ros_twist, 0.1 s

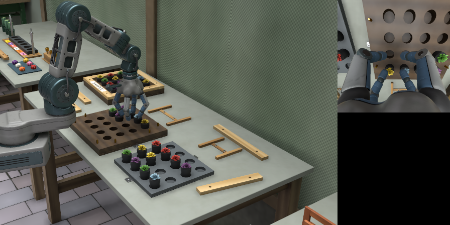R 519 108 102, 0 0 -100, 50 87 0, 55, tips 0 -37 157, 37 0 158, 0 37 158, -37 0 157. Base. Camera 88 -1547 894, 31 85 -42, 94 -34 1

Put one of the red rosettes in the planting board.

twist: {linear: {x: 0.052, y: -0.228, z: 0.001}, angular: {x: 0.00, y: 0.00, z: 0.00}}
gripper: {position: 0.055}
thumb: {thumb_x: 0.000, thumb_y: 0.000, thumb_z: 0.000}
index: {index_x: 0.000, index_y: 0.000, index_z: 0.000}
middle: {middle_x: 0.000, middle_y: 0.000, middle_z: 0.000}
ring: {ring_x: 0.000, ring_y: 0.000, ring_z: 0.000}
cmd_vel: {linear: {x: 0.000, y: 0.000}, angular: {z: 0.00}}
